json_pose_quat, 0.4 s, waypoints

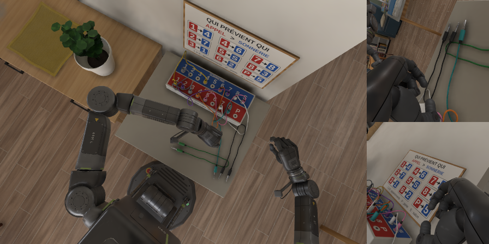R 611 -173 197, 33 72 -60, 25 55 80, 10, tips 17 29 106, 18 65 108, 6 43 74, -10 41 66, -21 39 60. L 485 25 128, 38 -5 -92, 15 99 1, 11, tips 17 -28 106, 18 -66 108, 6 -44 74, -10 -40 66, -22 -39 60. Base. Camera 339 71 1050, 12 10 -99, 64 -77 0
{"right": {"position": [0.611, -0.173, 0.197], "rotation": [0.097, 0.190, 0.875, 0.435], "gripper": 0.010, "thumb": [0.017, 0.029, 0.106], "index": [0.018, 0.065, 0.108], "middle": [0.006, 0.043, 0.074], "ring": [-0.010, 0.041, 0.066], "little": [-0.021, 0.039, 0.060]}, "left": {"position": [0.485, 0.025, 0.128], "rotation": [0.194, 0.076, 0.978, -0.010], "gripper": 0.011, "thumb": [0.017, -0.028, 0.106], "index": [0.018, -0.066, 0.108], "middle": [0.006, -0.044, 0.074], "ring": [-0.010, -0.040, 0.066], "little": [-0.022, -0.039, 0.060]}, "base": [0.000, 0.000, 0.000]}

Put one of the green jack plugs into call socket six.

{"right": {"gripper": 0.011, "index": [0.017, 0.065, 0.108], "ring": [-0.010, 0.041, 0.065], "little": [-0.022, 0.039, 0.059]}, "left": {"position": [0.442, 0.042, 0.105], "rotation": [0.031, 0.260, 0.965, -0.005], "thumb": [0.018, -0.028, 0.106], "little": [-0.021, -0.039, 0.059]}}
